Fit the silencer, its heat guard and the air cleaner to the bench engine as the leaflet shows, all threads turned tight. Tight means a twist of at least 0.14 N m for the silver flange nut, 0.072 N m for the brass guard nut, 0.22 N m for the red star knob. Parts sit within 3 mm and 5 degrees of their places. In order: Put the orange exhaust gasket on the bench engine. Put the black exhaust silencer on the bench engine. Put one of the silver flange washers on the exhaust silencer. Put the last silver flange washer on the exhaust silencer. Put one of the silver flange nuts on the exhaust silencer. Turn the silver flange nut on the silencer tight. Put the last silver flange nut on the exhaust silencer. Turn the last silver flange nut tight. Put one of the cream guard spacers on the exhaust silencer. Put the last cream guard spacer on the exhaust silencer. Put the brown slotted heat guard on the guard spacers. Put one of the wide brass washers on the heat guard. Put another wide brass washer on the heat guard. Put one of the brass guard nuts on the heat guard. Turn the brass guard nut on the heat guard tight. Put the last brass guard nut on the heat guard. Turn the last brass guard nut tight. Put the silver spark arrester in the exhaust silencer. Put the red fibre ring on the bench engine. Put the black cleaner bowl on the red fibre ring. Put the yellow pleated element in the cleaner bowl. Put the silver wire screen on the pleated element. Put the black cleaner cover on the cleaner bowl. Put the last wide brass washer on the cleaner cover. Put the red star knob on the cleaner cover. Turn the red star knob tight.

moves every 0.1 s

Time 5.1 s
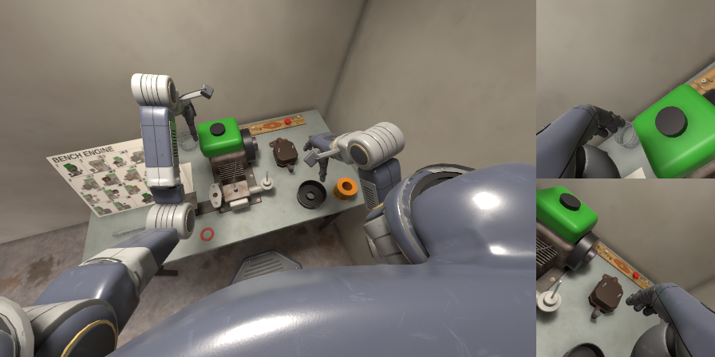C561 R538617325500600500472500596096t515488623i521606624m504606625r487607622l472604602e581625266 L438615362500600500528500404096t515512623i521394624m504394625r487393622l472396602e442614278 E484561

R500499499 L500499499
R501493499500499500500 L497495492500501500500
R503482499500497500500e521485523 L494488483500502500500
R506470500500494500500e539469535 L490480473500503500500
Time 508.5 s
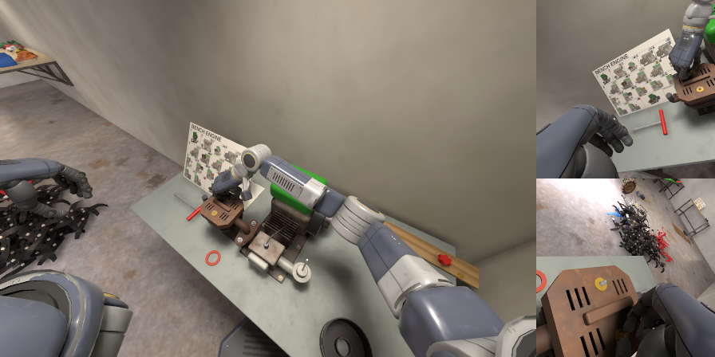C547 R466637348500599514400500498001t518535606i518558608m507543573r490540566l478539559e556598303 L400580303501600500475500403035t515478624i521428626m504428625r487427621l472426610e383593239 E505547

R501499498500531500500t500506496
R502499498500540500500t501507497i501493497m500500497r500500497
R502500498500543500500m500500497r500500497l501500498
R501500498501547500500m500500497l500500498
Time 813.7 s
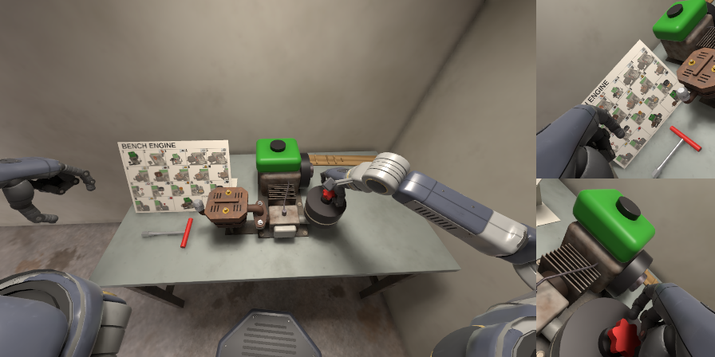C547 R553620340500600499478501597030t513516607i517577608m506544566r490541558l478541553e622579268 L400579303501600500475500403044t515494620i515412622m507456574r490460566l479461559e382589233 E505547

Rm500499507r500499504l500499503
Rt502500500i499501500m500500506l500500502
Rr500500502l500500502
hold
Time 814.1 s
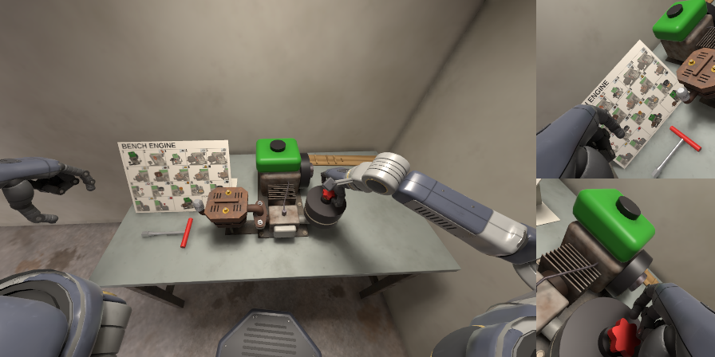C547 R553620340500600499478501597030t516515607i516578608m506544573r490541562l478540556e622579268 L400579303501600500475500403044t515494620i515412622m507456574r490460566l479461559e382589233 E505547

Rm500500501r500500502
Rm500500501r500500502l501500501
Rr500500502l501500501
R500500498500494500500r500500502
R500500498500478500500l500499501e505496491
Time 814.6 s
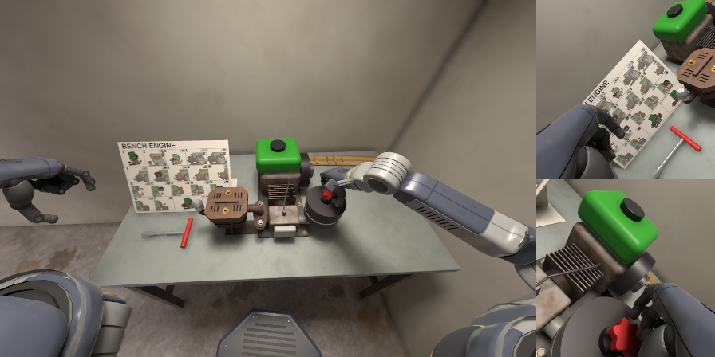C547 R553621339501600499469501595030t516515607i516578608m506544574r490541565l479540559e623579268 L400579303501600500475500403044t515494620i515412622m507456574r490460566l479461559e382589233 E505547

R500500499500465500500r500500501
R500499499500461500500
R500499500500461501500
R500499500501461501500
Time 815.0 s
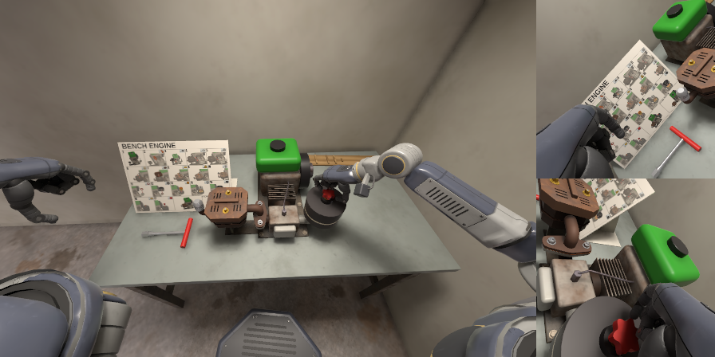C547 R553620340501600499422501563030t516515607i516578608m506544574r490541566l478539559e623579266 L400579303501600500475500403044t515494620i515412622m507456574r490460566l479461559e382589233 E505547

R499500499501460500500
R499500499500460500500
R499499499500466500500t501506499i501494500e488497523
R499499499501482500500t501512499i501489500
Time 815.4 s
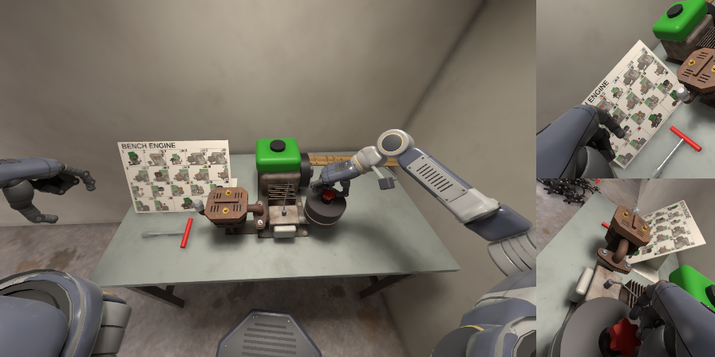C547 R552620340500600500401500515026t516518607i516575608m506544574r490541566l478539559e618581274 L400579303501600499475500403044t515494620i515412622m507456574r490460566l479461559e382589233 E505547

Ri501488500
R501500498500500500500t500504500i500500499
Rt500501499i500499498m500500499r500500499l501500499
R500500499t500505498i501494496m500500497r500500497l501500497
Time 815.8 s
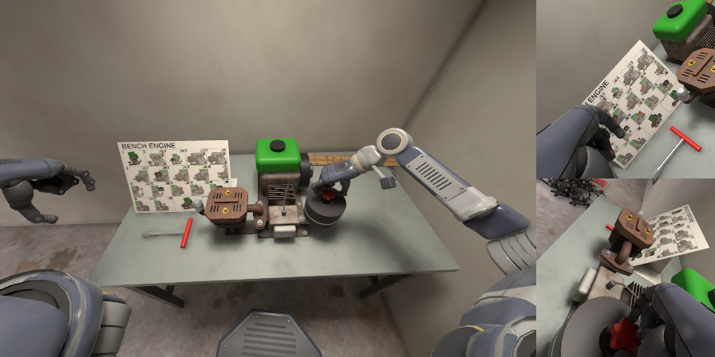C547 R552620340500600500401500514021t516522607i517571607m506544574r490541565l479539559e618581275 L400579303501600500475500403044t515494620i515412622m507456574r490460566l479461559e382589233 E505547

Rt501508497i502490496
Rm500500497r500500497
R500499499500504500500t502512496i502488496m500500497r500500497l501501497
R500499499500513500500m500500497
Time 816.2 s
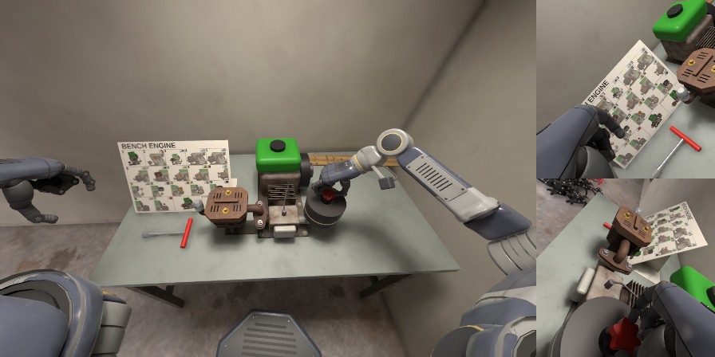C547 R552620340501600500402501519020t516522606i517570607m506544570r490541561l479539555e618581275 L400579303501600500475500403044t515494620i515412622m507456574r490460566l479461559e382589233 E505547

R501499499500522500500m500500497r500500497
R501499499500525500500m500500497r500500497l500500498
R501499499501525500500e509495485
R501499499501526500500t504512496m500500497r500501498l500500498
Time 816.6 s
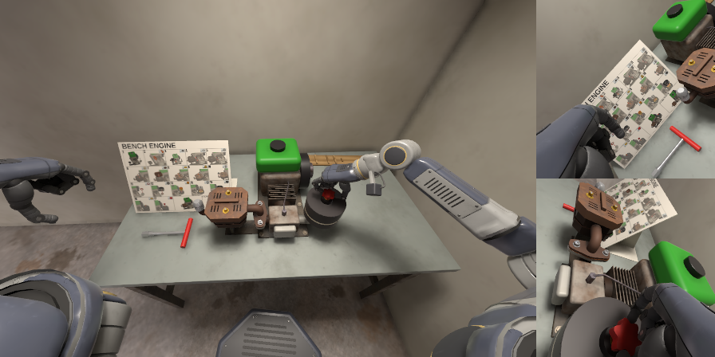C547 R552621340500600500413500549020t514523606i518570607m506544566r490540558l479540553e622580268 L400579303501600500475500403044t515494620i515412622m507456574r490460566l479461559e382589233 E505547

R501499499500526500500
R501499499500526500500
R501499499500522500500t503507498i500493498e504491496
R501499499500512500500t501501500i500499500m500500501
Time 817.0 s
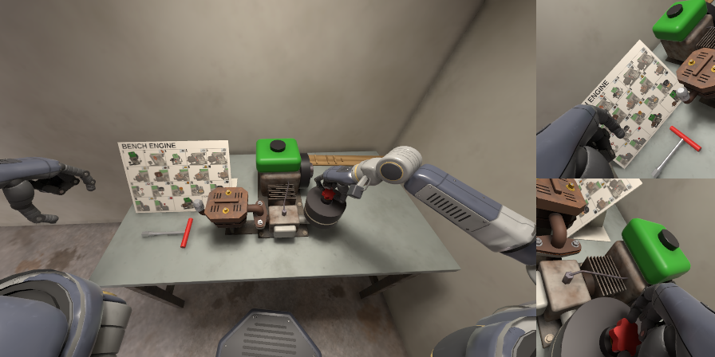C547 R552620340500600500437500577020t512523607i518571608m506544564r491541557l479540552e624577265 L400579303501600500475500403044t515494620i515412622m507456574r490460566l479461559e382589233 E505547

Rt501499500i500501500r500499500l500500501
Rt501497500i500502500
Rt501496500i500503500
Rt499494500i499506499m500500502r500500501l500500501
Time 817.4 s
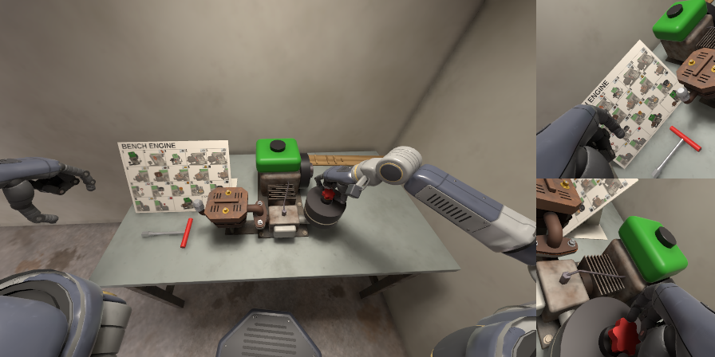C547 R552620340501600500438500578024t513519607i518573608m506544565r491540558l479540553e624577265 L400579303501600500475500403044t515494620i515412622m507456574r490460566l479461559e382589233 E505547

Rt501496500m500500505r500499503l500499504
Rt502498500i499504500m500500506r499501505
Ri499501500m500500506r499500504l501499503
Rt502500500l501500502
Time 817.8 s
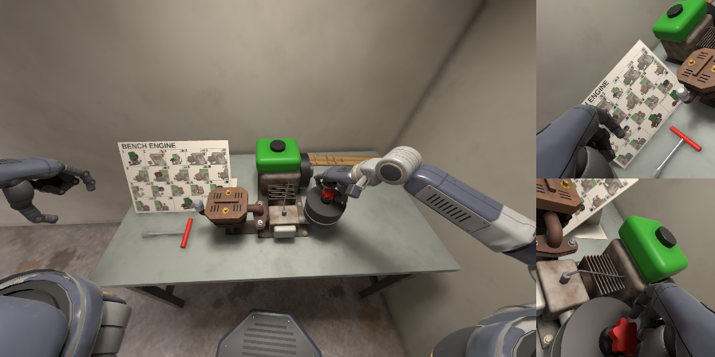C547 R552620340501600500438501578030t515516607i516578607m506544572r490540562l479539557e624577265 L400579303501600500475500403044t515494620i515412622m507456574r490460566l479461559e382589233 E505547

Rr500500502
Rm500500501r500500502l500500502
Rm500500501r500500502
Rr500500502
Rl500500501
R501495499
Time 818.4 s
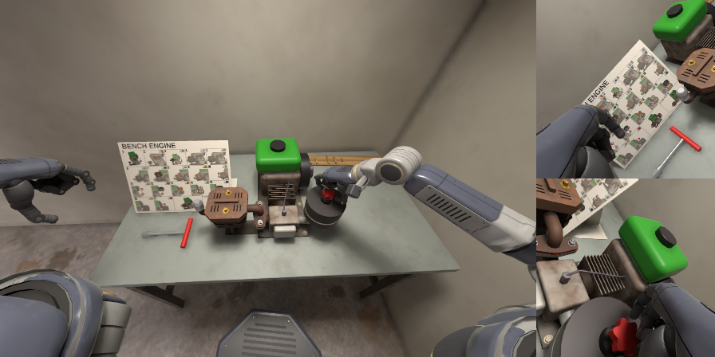C547 R552620340501600500438501578030t516516607i516578607m506544574r490540565l478539559e624577265 L400579303501600500475500403044t515494620i515412622m507456574r490460566l479461559e382589233 E505547

R501482499500501500500
R505468501500503500500
R514460504500507500500e503477500
R525459507500510500500e504476496
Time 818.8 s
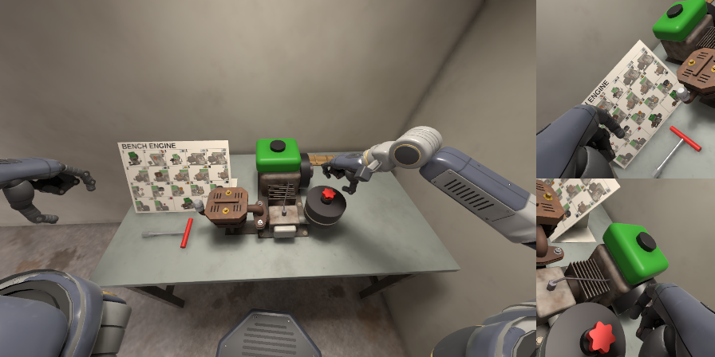C547 R557606341501600500444501583030t516516607i516578607m506544574r490540566l478539560e625570265 L400580303501600500475500403044t515494620i515412622m507456574r490460566l479461559e382589233 E505547

R535465510500511501500e505482491
R541473513500511501500e505486489
R546481515500512500500
R544491514500510500500
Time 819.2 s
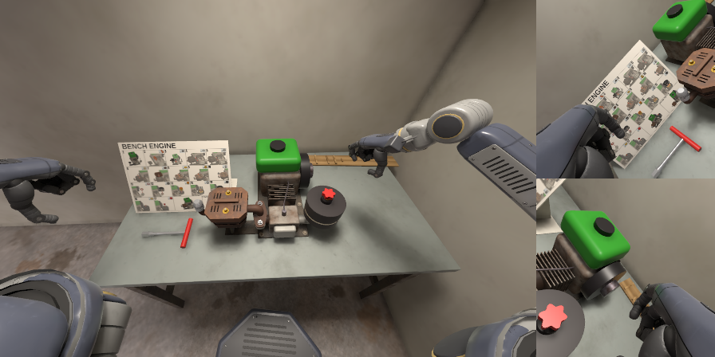C547 R575595347500600500460500591030t516516607i516578607m506544574r490540566l478539560e627564261 L400580303501600500475500403044t515494620i515412622m507456574r490460566l479461559e382589233 E505547

R536502511500508500500
R525507507500505500500
R513505503
hold
